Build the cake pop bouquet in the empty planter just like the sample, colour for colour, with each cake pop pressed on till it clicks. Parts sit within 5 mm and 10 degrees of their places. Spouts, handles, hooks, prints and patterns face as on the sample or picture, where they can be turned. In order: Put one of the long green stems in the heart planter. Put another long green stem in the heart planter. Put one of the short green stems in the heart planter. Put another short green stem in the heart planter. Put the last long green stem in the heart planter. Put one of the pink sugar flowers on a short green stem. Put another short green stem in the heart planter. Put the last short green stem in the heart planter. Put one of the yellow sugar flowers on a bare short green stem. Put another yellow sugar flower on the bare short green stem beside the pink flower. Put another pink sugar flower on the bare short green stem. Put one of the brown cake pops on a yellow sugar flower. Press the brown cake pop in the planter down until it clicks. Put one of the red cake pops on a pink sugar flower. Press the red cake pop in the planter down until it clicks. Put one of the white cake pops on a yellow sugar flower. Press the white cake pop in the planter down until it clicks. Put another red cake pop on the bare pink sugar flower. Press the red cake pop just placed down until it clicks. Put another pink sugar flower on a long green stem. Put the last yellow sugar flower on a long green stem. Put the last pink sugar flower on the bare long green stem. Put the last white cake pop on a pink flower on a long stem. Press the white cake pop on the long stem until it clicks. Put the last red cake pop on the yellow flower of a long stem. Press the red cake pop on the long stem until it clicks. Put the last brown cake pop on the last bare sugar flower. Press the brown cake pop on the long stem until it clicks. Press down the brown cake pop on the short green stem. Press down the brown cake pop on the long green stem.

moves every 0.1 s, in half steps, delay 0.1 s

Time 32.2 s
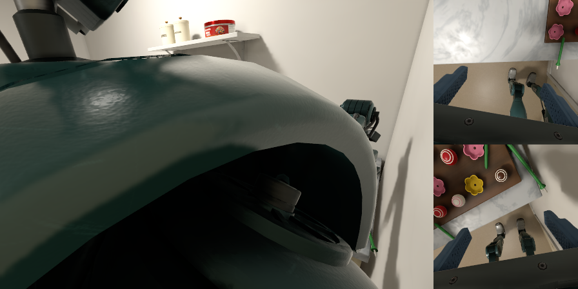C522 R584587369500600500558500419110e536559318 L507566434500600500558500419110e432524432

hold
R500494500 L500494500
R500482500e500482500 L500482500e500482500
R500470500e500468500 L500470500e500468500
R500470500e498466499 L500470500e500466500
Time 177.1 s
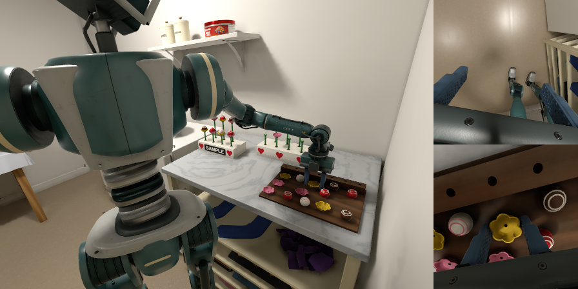C522 R591619422500600500576500435045e527552460 L328559446500600500592500538110e313518374

R488434545
R478442576
R474454597
R471464605
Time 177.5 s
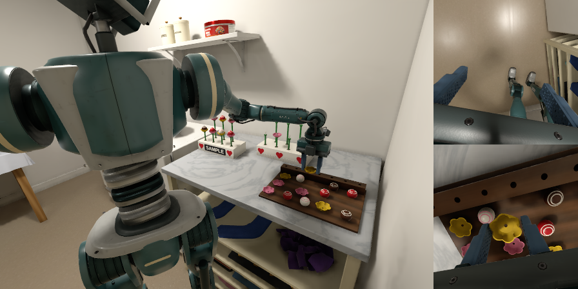C522 R589605431500600500576500435045e522547465 L328559446500600500592500538110e313518374

R471468608
R471468608500500500500e447468526
R471468608
R471468608
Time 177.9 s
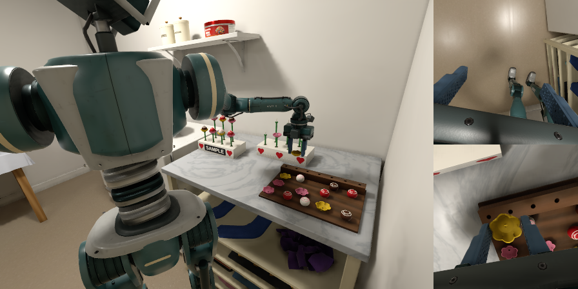C522 R582597454500600500576500435045e509541472 L328559446500600500592500538110e313518374

R471468608
R471468608
R471470608500498500500
R471474608
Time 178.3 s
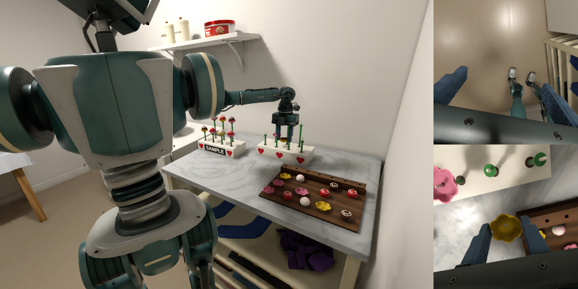C522 R576590478500600500576500435045e500535475 L328559446500600500592500538110e313518374

R471480608
R471484605
R477490591e507476504
R481496573
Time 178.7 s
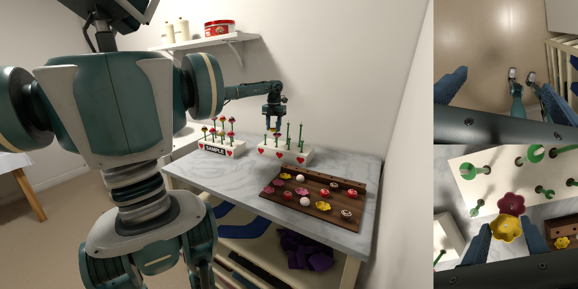C522 R569585502500600499577499436045e498530476 L327559446500600500592500538110e313518374

R486500552
R492500530
R497500514
hold
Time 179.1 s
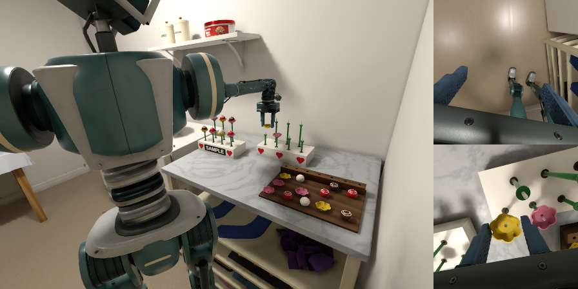C522 R566584514500600500576499436045e501528476 L328559446500600500592500538110e313518374

hold
hold
R499502499
R496504496501500501500
R495504491
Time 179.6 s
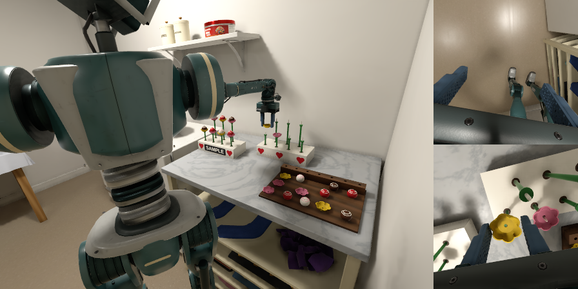C522 R566585515500600500576500436045e501528476 L327559446500600500592500538110e313518374

R495504491
R493506493
R493506493
R493506493
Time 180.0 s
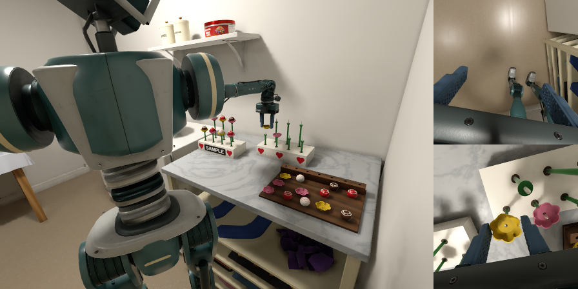C522 R564586513500600501576501435045e499529476 L327559446500600500592500538110e313518374

R493506493
R496506493
R497508497
R499510499
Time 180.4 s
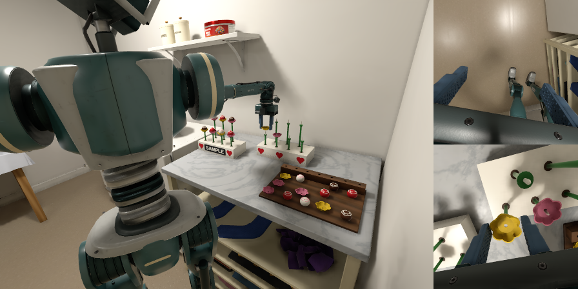C522 R563587511500600501576501436045e497530476 L327559446500600500592500538110e313518374

R500512500
R500512500
R500510500
R500510500
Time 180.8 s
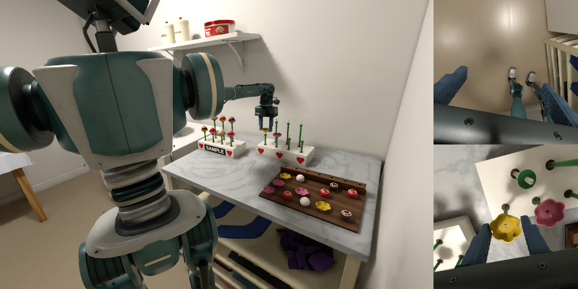C522 R563589511500600501576501436045e497531476 L328559446500600500592500538110e313518374

R500512500
R500512500
R500512500
R501510501
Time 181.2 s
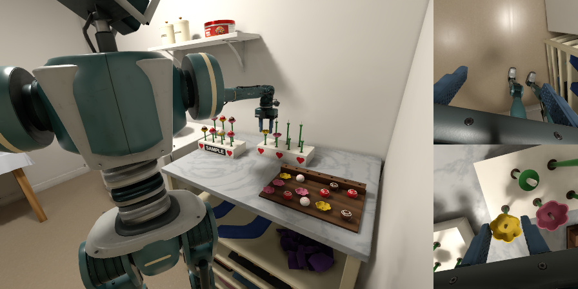C522 R563592511500600500576501436045e497532476 L328559446500600500592500538110e313518374

R501510501
R500510500
hold
R500500500
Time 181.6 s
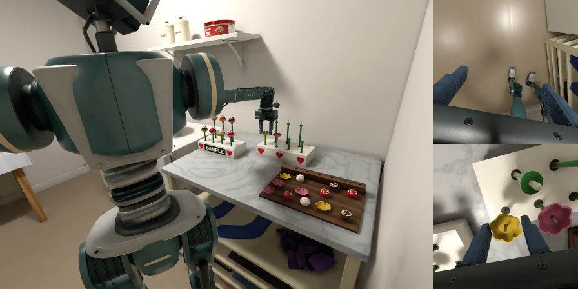C522 R563594511500600501576501435045e497533475 L327559446500600500592500538110e313518374

hold
hold
hold
hold
hold
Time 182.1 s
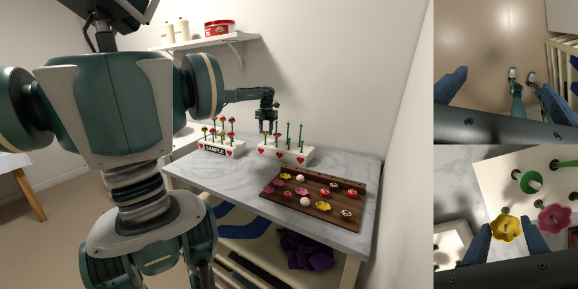C522 R563594511500600501576501436045e497533475 L327559446500600500592500538110e313518374

R500500500500500500508
hold
hold
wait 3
R500490500
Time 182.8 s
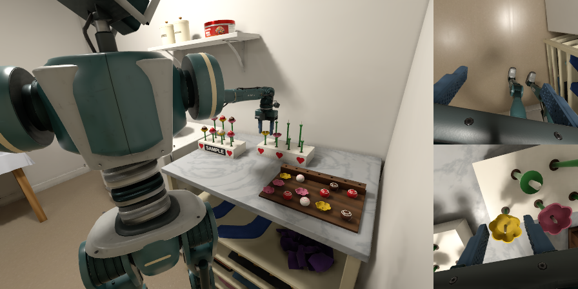C522 R563594511500600501576501436053e497533475 L327559446500600500592500538110e313518374

R499476499500500500503
R500454494
R500442483500498500500
R504462444500492500500
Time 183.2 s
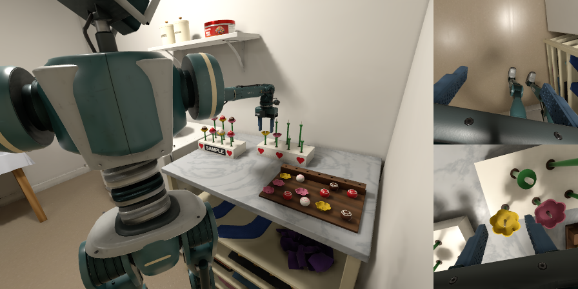C522 R563588511500600501576501436056e496531476 L328559446500600500592500538110e313518374

R508492407500484500500
R510522391499480499500e478524494
R510540391499478499500
R508550393499478501500
